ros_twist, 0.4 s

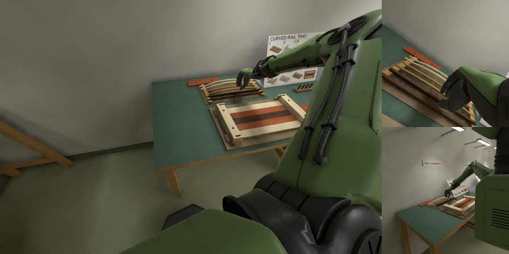R 602 -545 95, 16 -3 -99, 97 -19 16, 14, tips 15 32 124, 23 61 125, 6 61 125, -10 40 66. Base. Head -23 52. Camera 120 -30 524, 57 -24 -78, -39 -92 0

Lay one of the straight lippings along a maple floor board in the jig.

twist: {linear: {x: 0.001, y: -0.001, z: -0.080}, angular: {x: 0.00, y: 0.00, z: 0.00}}
gripper: {position: 0.014}
thumb: {thumb_x: 0.000, thumb_y: 0.000, thumb_z: 0.000}
index: {index_x: 0.000, index_y: 0.000, index_z: 0.000}
middle: {middle_x: 0.000, middle_y: 0.000, middle_z: 0.000}
ring: {ring_x: 0.000, ring_y: 0.000, ring_z: 0.000}
cmd_vel: {linear: {x: 0.000, y: 0.000}, angular: {z: 0.000}}
head: {pan: 0.00, tilt: 0.00}
